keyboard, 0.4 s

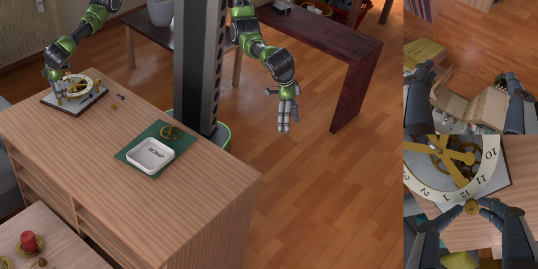R -562 1191 1560, 0 100 0, 64 0 -77, 28, tips 0 -23 145, 12 22 146, -12 23 146. L 355 1016 1205, 15 88 -45, 48 33 81, 126, tips 0 75 145, 12 -74 147, -12 -74 147. Base. Camera 2073, 3 67 74, 100 -4 0

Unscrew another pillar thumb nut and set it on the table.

R> x13 thumb 0 4 0 index 0 -5 0 middle 0 -5 0
